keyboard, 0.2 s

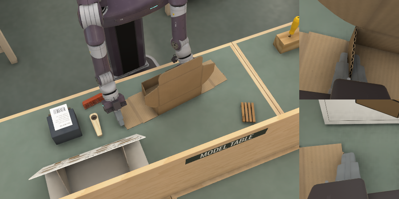R -185 1362 732, 25 79 -55, -87 -7 -50, 0. L 157 1355 918, 33 79 -52, -85 0 -53, 7. Base. Camera 1380, -4 85 53, 100 4 0

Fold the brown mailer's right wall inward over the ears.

R> a3 r10 w4 L> x7
